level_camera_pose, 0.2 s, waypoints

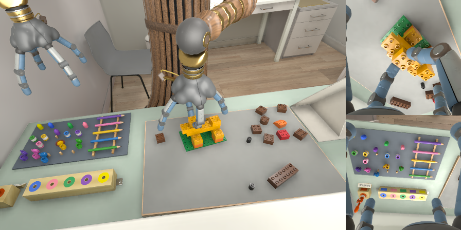R -438 326 566, 0 100 0, 83 0 -56, 195, tips 0 -110 179, 109 0 179, 0 109 179, -109 0 179. L 31 467 441, 0 100 0, -26 0 97, 25, tips 0 21 178, 116 0 177, 0 -23 179, -115 0 177. Base. Camera 595, -6 71 70, 100 9 0
R391581392500600500583500444195t500500500i500500500m500500500r500500500 L508617360500600500474500597025t500500500i500500500m500500500r500500500 B500500500

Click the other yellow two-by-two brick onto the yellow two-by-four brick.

L508618360500600499474500597010t500475484m500537473
